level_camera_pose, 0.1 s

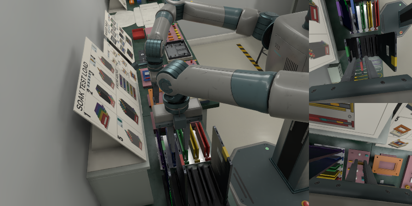R -74 740 886, -8 100 -1, -14 0 99, 20. L 11 610 492, 0 100 0, 99 0 14, 30. Camera 893, -7 65 75, 99 11 0
R481685471492600499486500599020 L503652373500600500599500514030

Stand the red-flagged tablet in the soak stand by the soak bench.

R481685471492600499486500599000 L503661373
